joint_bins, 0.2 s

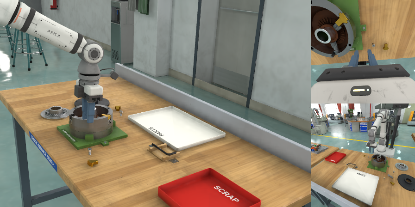R joints 3 8 111 -1 64 -6, 479 -26 114, -7 -1 -100, 7 -100 1, 27. Torso joints 347. Camera 98 -1075 580, 49 80 -35, 86 -51 4

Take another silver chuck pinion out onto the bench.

107 124 124 131 128 147 62 128
